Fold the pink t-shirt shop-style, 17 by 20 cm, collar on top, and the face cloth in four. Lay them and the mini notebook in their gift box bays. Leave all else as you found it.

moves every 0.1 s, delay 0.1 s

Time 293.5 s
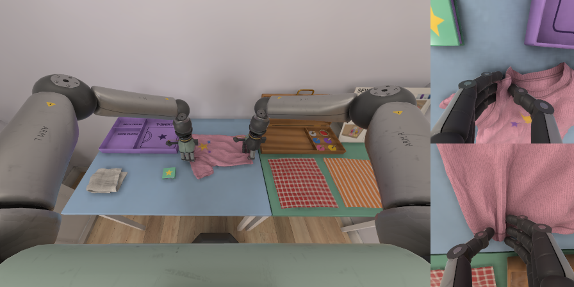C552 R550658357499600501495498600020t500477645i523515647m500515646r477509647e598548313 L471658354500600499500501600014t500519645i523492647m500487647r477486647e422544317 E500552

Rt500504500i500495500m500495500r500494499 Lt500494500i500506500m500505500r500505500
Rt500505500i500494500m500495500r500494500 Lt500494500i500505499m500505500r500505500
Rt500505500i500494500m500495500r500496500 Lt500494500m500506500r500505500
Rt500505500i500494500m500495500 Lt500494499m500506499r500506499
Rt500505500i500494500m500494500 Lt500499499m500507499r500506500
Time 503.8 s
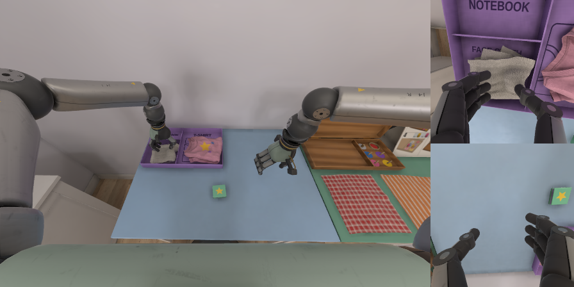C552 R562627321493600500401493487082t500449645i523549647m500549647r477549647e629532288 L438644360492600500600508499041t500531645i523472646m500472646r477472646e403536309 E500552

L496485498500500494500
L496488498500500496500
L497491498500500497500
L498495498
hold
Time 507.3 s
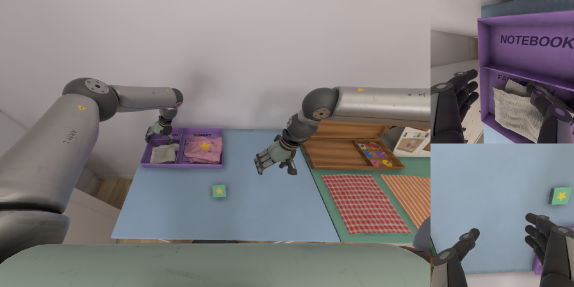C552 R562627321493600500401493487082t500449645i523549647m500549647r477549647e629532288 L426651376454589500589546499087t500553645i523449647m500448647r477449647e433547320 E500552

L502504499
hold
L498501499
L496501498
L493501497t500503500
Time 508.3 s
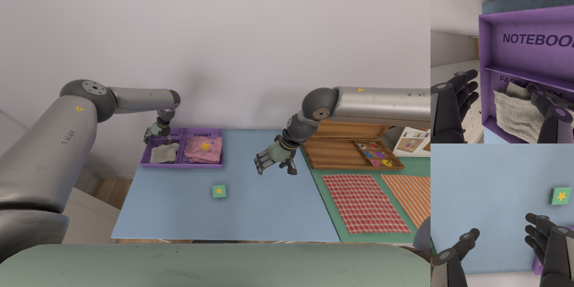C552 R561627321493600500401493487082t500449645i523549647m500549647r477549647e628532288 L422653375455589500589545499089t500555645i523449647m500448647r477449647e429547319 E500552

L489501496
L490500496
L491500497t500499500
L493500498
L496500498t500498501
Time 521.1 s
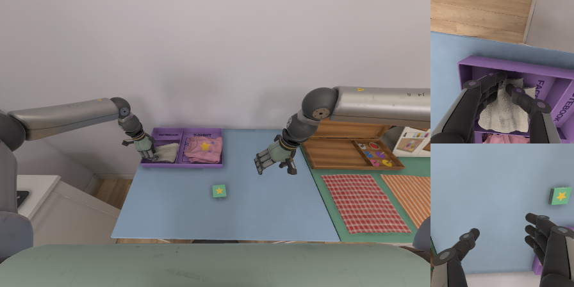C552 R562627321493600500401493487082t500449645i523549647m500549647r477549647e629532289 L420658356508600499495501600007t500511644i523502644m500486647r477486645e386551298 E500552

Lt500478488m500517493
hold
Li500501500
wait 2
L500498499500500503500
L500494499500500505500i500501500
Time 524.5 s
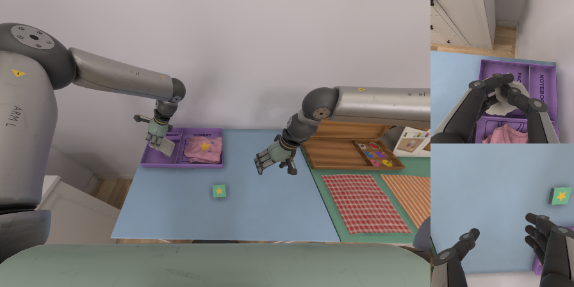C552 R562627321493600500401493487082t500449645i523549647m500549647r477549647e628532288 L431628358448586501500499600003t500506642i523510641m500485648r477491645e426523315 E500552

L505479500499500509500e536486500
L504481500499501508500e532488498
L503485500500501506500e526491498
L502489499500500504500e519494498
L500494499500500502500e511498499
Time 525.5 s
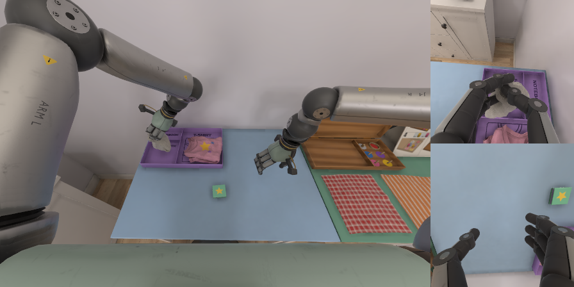C552 R562627321493600500401493487082t500449645i523549647m500549647r477549647e628532288 L434617358436577501501500600003t500506642i523511641m500485648r477491645e446514314 E500552

L498500498
hold
hold
hold
hold
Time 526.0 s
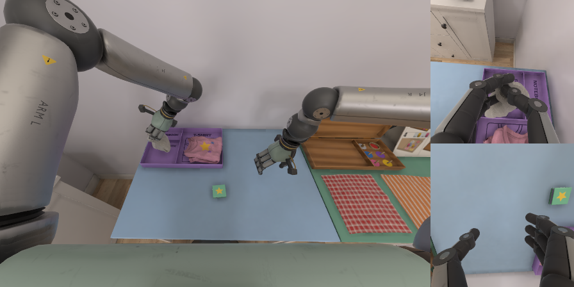C552 R562627321493600500401493487082t500449645i523549647m500549647r477549647e628532288 L434617358436577501501500600003t500506642i523511641m500485648r477491645e446514314 E500552

hold
hold
hold
hold
hold
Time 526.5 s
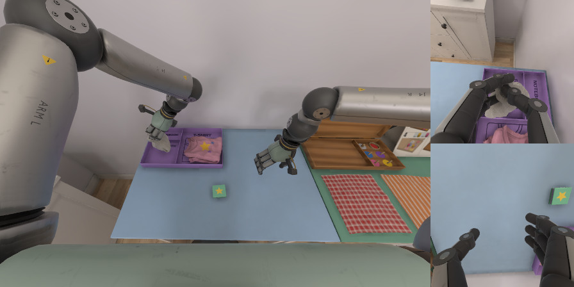C552 R562627321493600500401493487082t500449645i523549647m500549647r477549647e628532288 L434617358436577501501500600003t500506642i523511641m500485648r477491645e446514314 E500552

hold
hold
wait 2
Lr500499501
Lr500490502
Lr500490502
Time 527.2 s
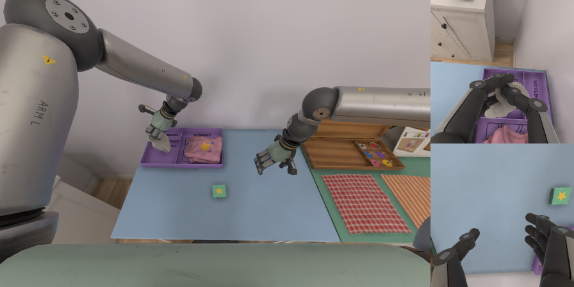C552 R561627321493600500401493487082t500449645i523549647m500549647r477549647e628532288 L434617358436577501501500600003t500505642i523511641m500485648r477488646e446514314 E500552

Lr500491501
Lt500483490r500490500
Lr500490500
Lr500490500
Lr500489500
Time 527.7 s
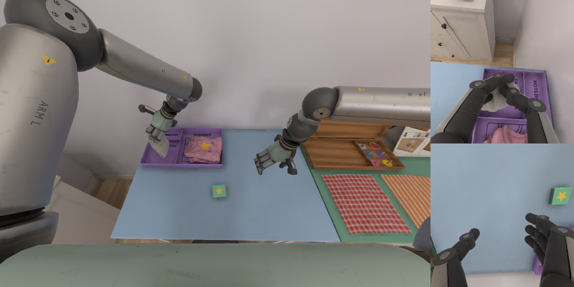C552 R561627321493600500401493487082t500449645i523549647m500549647r477549647e628532288 L434617358436577501501500600002t500503641i523511641m500484649r477473647e446514314 E500552

Lr500489500
Lr500492500
hold
hold
hold
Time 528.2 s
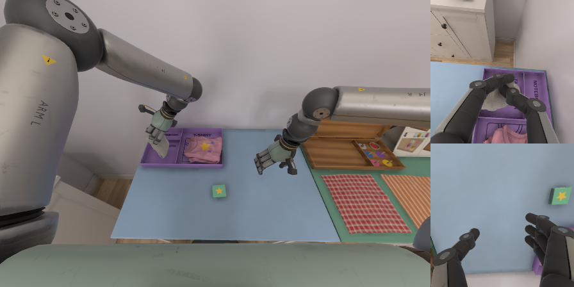C552 R561627321493600500401493487082t500449645i523549647m500549647r477549647e628532288 L434617358436577501501500600002t500503641i523511641m500483649r477463647e446514314 E500552

hold
hold
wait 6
L500503500500500498500
L501508501500500497500
L501512501500500495500
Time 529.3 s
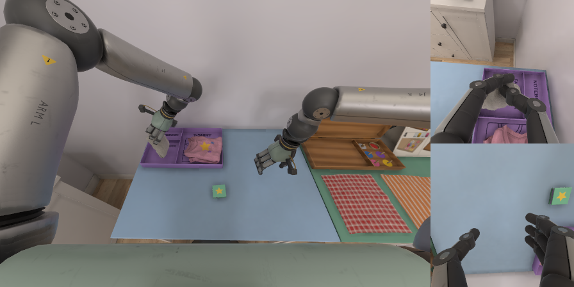C552 R561627321493600500401493487082t500449645i523549647m500549647r477549647e628532288 L434618359437578500501500600002t500503641i523511641m500483649r477463647e445515314 E500552

L501515501500500494500
L501517501500500493500
L500518501500501492500
L498518500501501491500
L496517499501500491500
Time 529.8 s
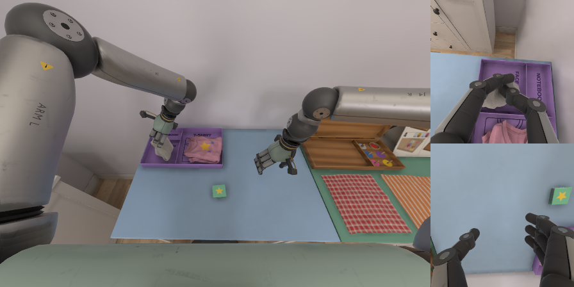C552 R561627321493600500401493487082t500449645i523549647m500549647r477549647e628532288 L435627360447585500501500600002t500503641i523511641m500483649r477463647e437518315 E500552

L492517499500500490500
L488516500500500489500e464514498
L485515499500500489500e458518496
L483514499500500490500e460518494
L485512499500500490500e464518493
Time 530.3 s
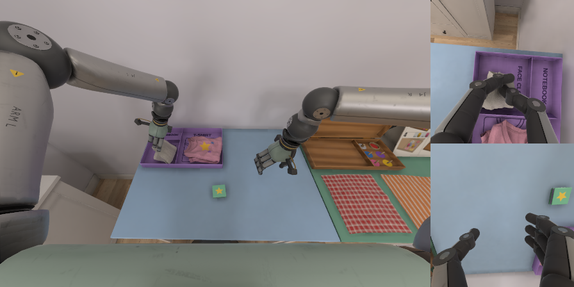C552 R562627321493600500401493487082t500449645i523549647m500549647r477549647e629531288 L430637360463593500501500600002t500502641i523511641m500483649r477463647e418525313 E500552

L487510499500500491500e469517492
L489508499501500493500e476515493
L492506499501500495500e482511494
L496502499
L498500499500500499500
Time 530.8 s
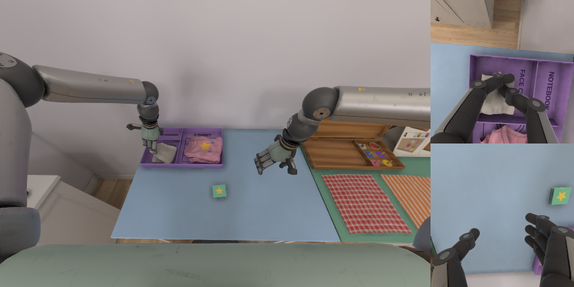C552 R562627321493600500401493487082t500449645i523549647m500549647r477549647e629532288 L425642360476597500501500600001t500502641i523511641m500483649r477463647e406531309 E500552

hold
hold
hold
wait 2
L501499499
hold
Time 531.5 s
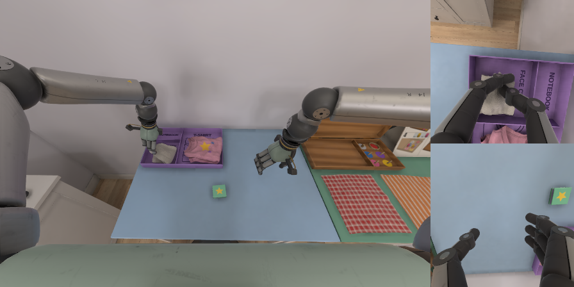C552 R562627321493600500401493487082t500449645i523549647m500549647r477549647e629532288 L424642360476597500501500600001t500502641i523511641m500483649r477463647e406531309 E500552

hold
hold
Lr500510501
Lr500509501
Lr500510501
Lr500510500
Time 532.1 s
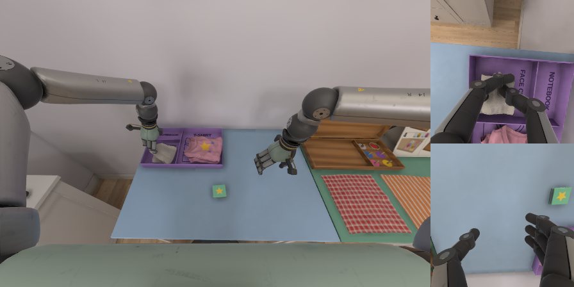C552 R562627321493600500401493487082t500449645i523549647m500549647r477549647e629532288 L425642360476597500501500600001t500502641i523511641m500483649r477470648e406531310 E500552

Lr500511500
Lr500511499
Lr500511499
Lr500511498
Lr500511498
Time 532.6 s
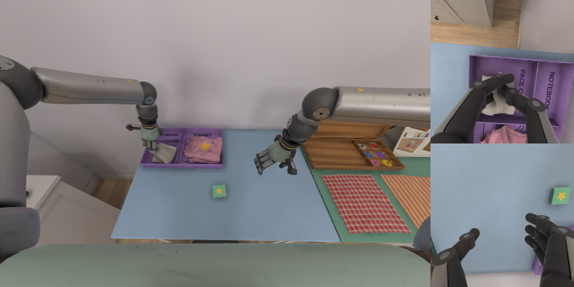C552 R562627321493600500401493487082t500449645i523549647m500549647r477549647e629532288 L425642360476597500501500600001t500502641i523511641m500483649r477484647e406531310 E500552

Lr500512497
hold
hold
hold
L498500499
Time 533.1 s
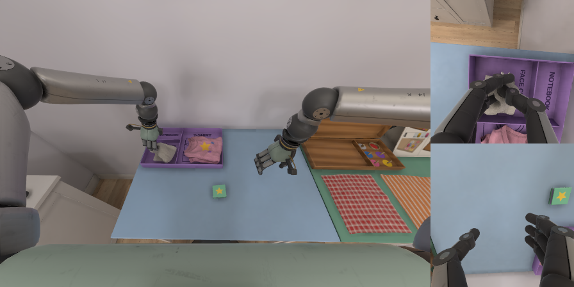C552 R562627321493600500401493487082t500449645i523549647m500549647r477549647e629532288 L425642360476597500501500600001t500502641i523511641m500483649r477488647e406531310 E500552

L496500500500500499500
L493501501500500497500
L490501501500500496500e488508495
L488501501500500496500e488509495
L488501501500500497500e489509495
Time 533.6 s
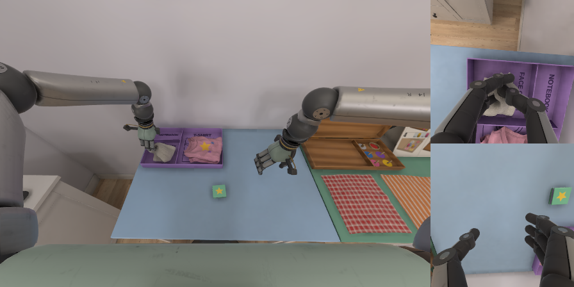C552 R562627321493600500401493487082t500449645i523549647m500549647r477549647e629532288 L421643361481598500501500600001t500502641i523511641m500483649r477488647e402533307 E500552

L490501501500500497500
L490502501500500496500
L493501502501500497500
L494500500501500498500
hold
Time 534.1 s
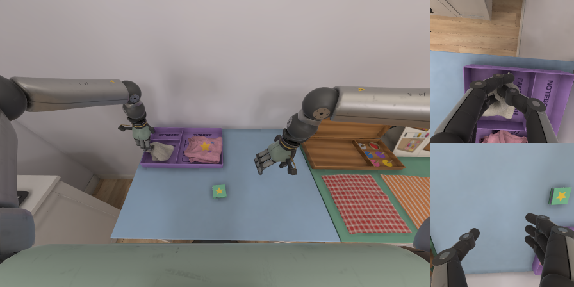C552 R562627321493600500401493487082t500449645i523549647m500549647r477549647e629532288 L416644362486599500501500600001t500502641i523511641m500483649r477489647e397535305 E500552

hold
hold
L500499500
L500499500
L503495499500500501500
L506491498500500503500
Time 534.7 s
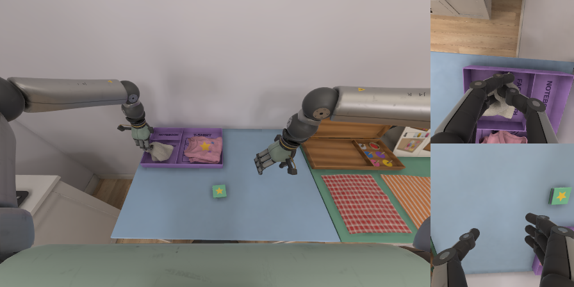C552 R562627321493600500401493487082t500449645i523549647m500549647r477549647e629532288 L416643362486599500501500600001t500502641i523511641m500483649r477489647e397534305 E500552

L511486499500500504500
L513484499500499505500
L517484499500500506500
L519485498500500506500
L521486498500500506500
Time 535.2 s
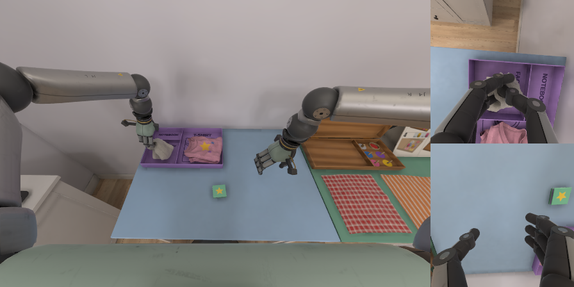C552 R562627321493600500401493487082t500449645i523549647m500549647r477549647e629532288 L424636362477597500501500600001t500502641i523511641m500483649r477489647e404530308 E500552

L522487498500500506500
L524490497500500506500
L525492497500500506500e533493512
L525495497500500506500e536491511
L525497498500500505500e535495510
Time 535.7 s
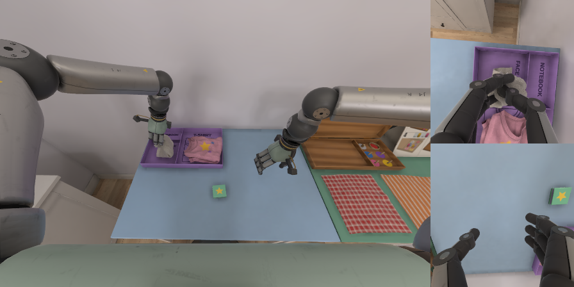C552 R562627321493600500401493487082t500449645i523549647m500549647r477549647e629532288 L437631361466594500501500600001t500502641i523511641m500483649r477489647e419526314 E500552

L523500497500500504500e533496508
L519502498500500504500e532496506
L516502498500500503500e526499505
L512501498500500502500
L506500498
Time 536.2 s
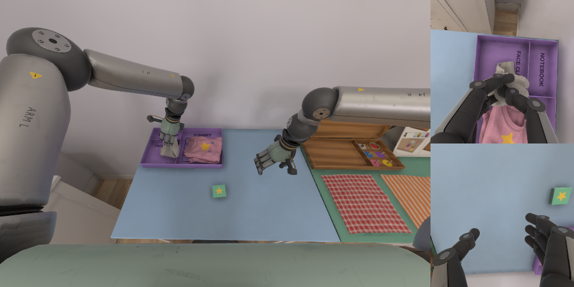C552 R561627321493600500401493487082t500449645i523549647m500549647r477549647e628532288 L447632361460592500501500600001t500502641i523511641m500483649r477489647e433525317 E500552

hold
hold
hold
hold
L498500499
hold
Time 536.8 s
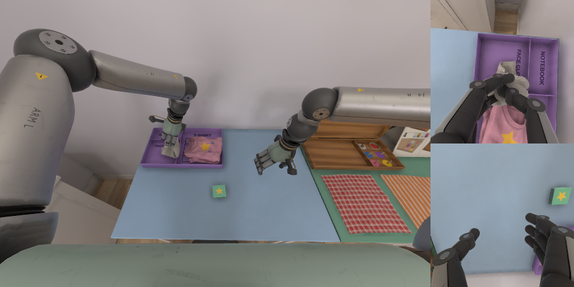C552 R562627321493600500401493487082t500449645i523549647m500549647r477549647e628532288 L447632361460592500501501600001t500502641i523511641m500483649r477489647e433525317 E500552

hold
L499499499
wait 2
Lr500493500
Lr500493499
Lr500493499
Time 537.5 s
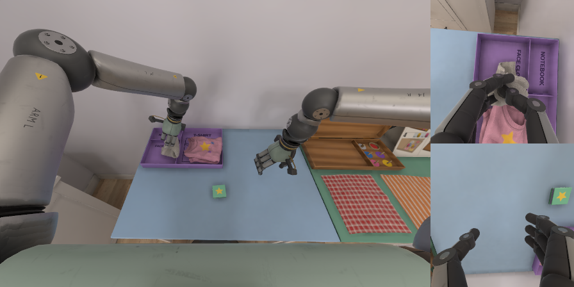C552 R562627321493600500401493487082t500449645i523549647m500549647r477549647e628532288 L447632361460592500501501600001t500502641i523511641m500483649r477485647e433525317 E500552

Lr500492500
Lr500490500
Lr500490501
Lr500490500
Lr500492500
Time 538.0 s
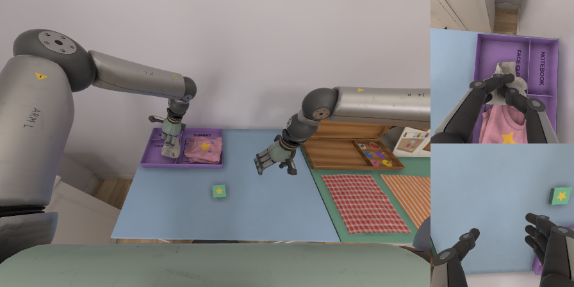C552 R562627321493600500401493487082t500449645i523549647m500549647r477549647e628532288 L447632361460592500501501600001t500502641i523511641m500483649r477473647e433525317 E500552

hold
hold
hold
L495500499
L490501499501500499500
L485502499500500497500
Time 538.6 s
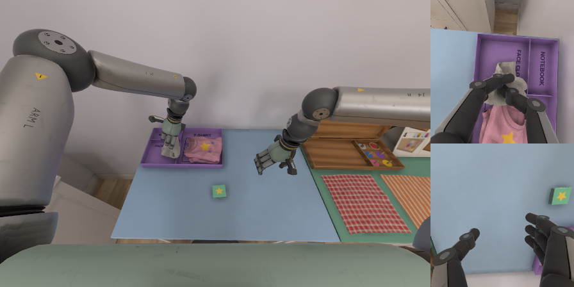C552 R561627321493600500401493487082t500449645i523549647m500549647r477549647e628532288 L446632361460592500501500600001t500502641i523511641m500483649r477467647e431525316 E500552

L482503499500500497500
L480505498500500496500
L479507498500500496500
L478508499500500495500
L479509498500500494500
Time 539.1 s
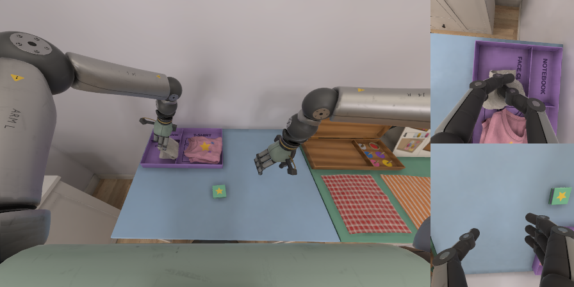C552 R562627321493600500401493487082t500449645i523549647m500549647r477549647e629532288 L436635361466594500501501600001t500502641i523511641m500483649r477467647e420526314 E500552

L480510498501500493500
L480512498501500493500
L481513498500500493500e472517491
L483514498500500492500e472523491
L485514499500500492500e476521491
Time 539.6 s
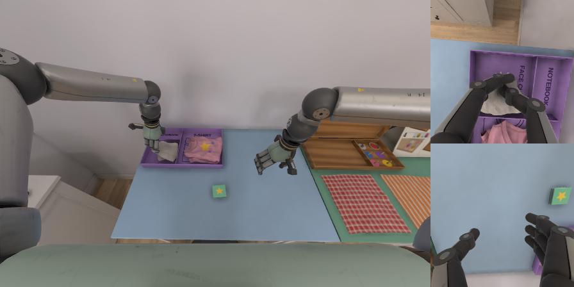C552 R562627321493600500401493487082t500449645i523549647m500549647r477549647e629532288 L427641360477597500501500600001t500502640i523511641m500483649r477467647e408530310 E500552

L487513499500500492500e480516491
L490510499501500494500e484513492
L494507499501500495500e490511495
L497504498e497508499
L499501499
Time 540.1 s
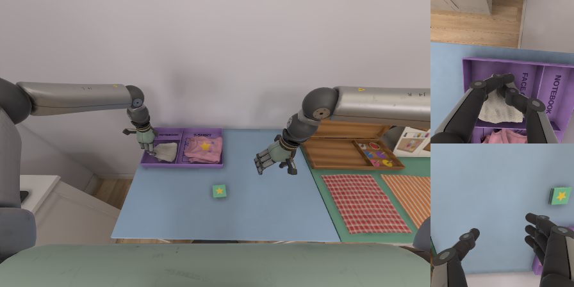C552 R562627321493600500401493487082t500449645i523549647m500549647r477549647e629532288 L421648360490599500501500600001t500502640i523511641m500483649r477467647e396538305 E500552

hold
hold
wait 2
L501499499
hold
L501499498
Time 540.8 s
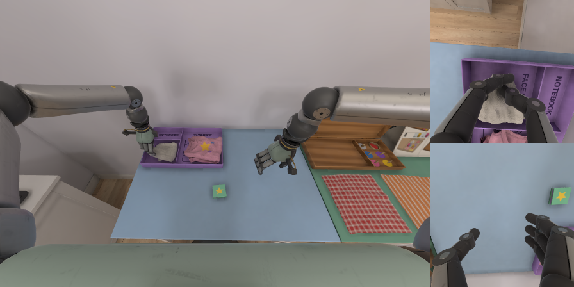C552 R562627321493600500401493487082t500449645i523549647m500549647r477549647e629532288 L421648360490599500501500600001t500502640i523511641m500483649r477467647e396538305 E500552

hold
L500499499
hold
L502495499500500501500
L505489499500500503500
L508480499500500505500
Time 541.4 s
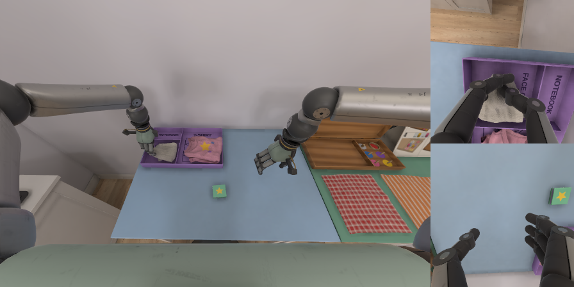C552 R562627321493600500401493487082t500449645i523549647m500549647r477549647e629532288 L422646360488599500501500600001t500502640i523511641m500483649r477467647e397537305 E500552

L511473498500500507500
L512467497500500508500
L513463497500500508500
L512458496500500508500e523469505
L511453495500500507500e527458502
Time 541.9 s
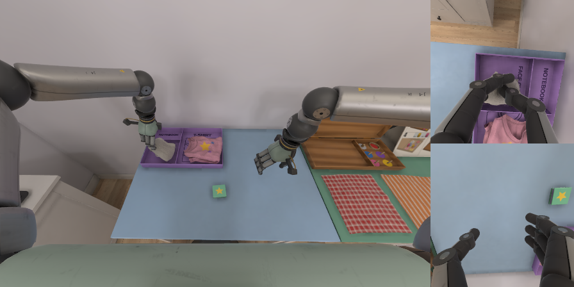C552 R562627321493600500401493487082t500449645i523549647m500549647r477549647e629532288 L428628359474597500501500600001t500502640i523511641m500483649r477467647e406525308 E500552

L510453494500500506500e526458498
L509455493500500506500e527461495
L509463492500500506500e526467495
L510472490500500505500e525474496
L512481485500499504500e518481496
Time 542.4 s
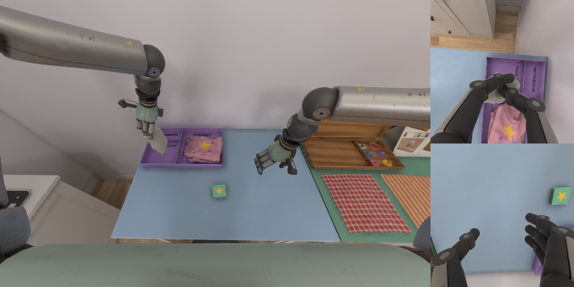C552 R562627321493600500401493487082t500449645i523549647m500549647r477549647e628532288 L433607356464593501501500600001t500502640i523511641m500483649r477467647e418505305 E500552

L514487477e510485494
L516491468e506481490
L516493459e503482489
L516495456e499488491
L516497456e498493493
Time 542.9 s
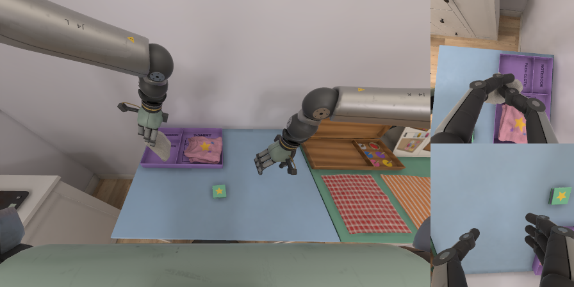C552 R562627321493600500401493487082t500449645i523549647m500549647r477549647e628532289 L442602338462593501501499600001t500502640i523511641m500483649r477467647e420496299 E500552

L516499459e503491493
L515500460e509486492
L514502460e509489494
L513503461e506495498
L512505462e506499501
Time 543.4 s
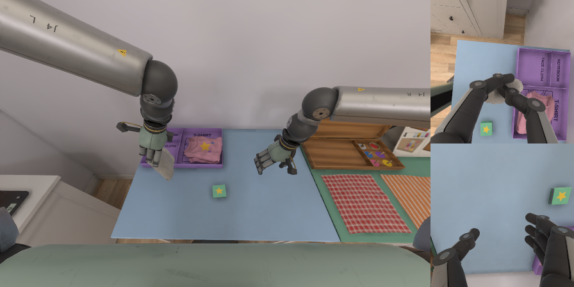C552 R561627321493600500401493487082t500449645i523549647m500549647r477549647e628532289 L450603317462593501501499600001t500502640i523511641m500483649r477467647e422490296 E500552

L511505466
L508505471
L506505476
L504503485
L502501493
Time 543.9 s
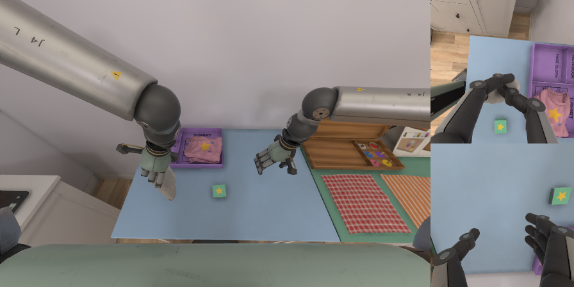C552 R562627321493600500401493487082t500449645i523549647m500549647r477549647e628532289 L454606304462593501501499600001t500502640i523511641m500483649r477467647e425490296 E500552

hold
hold
hold
hold
hold
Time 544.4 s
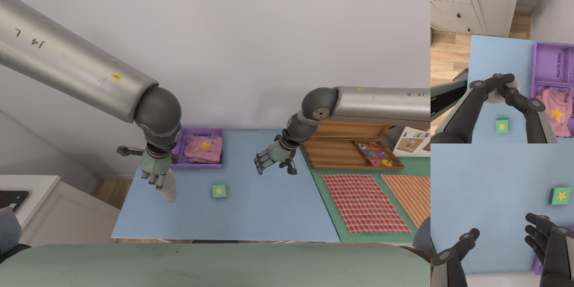C552 R562627321493600500401493487082t500449645i523549647m500549647r477549647e628532289 L455606303463593500501500600001t500502640i523511641m500483649r477467647e425491297 E500552

hold
hold
hold
hold
hold
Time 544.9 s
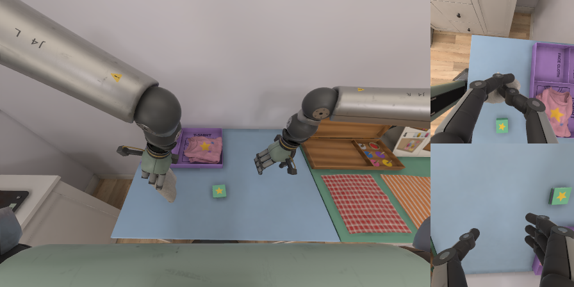C552 R562627321493600500401493487082t500449645i523549647m500549647r477549647e628532289 L455606303463593500501500600001t500502640i523511641m500483649r477467647e425491297 E500552

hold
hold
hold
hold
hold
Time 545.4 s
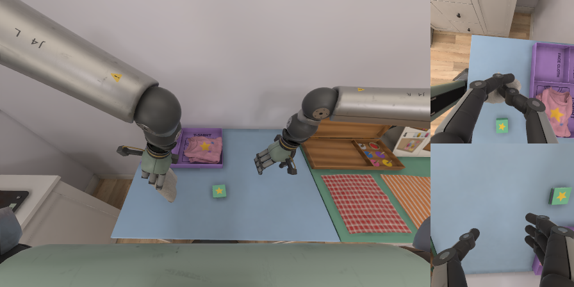C552 R562627321493600500401493487082t500449645i523549647m500549647r477549647e628532289 L455606303463593500501500600001t500502640i523511641m500483649r477467647e425491297 E500552

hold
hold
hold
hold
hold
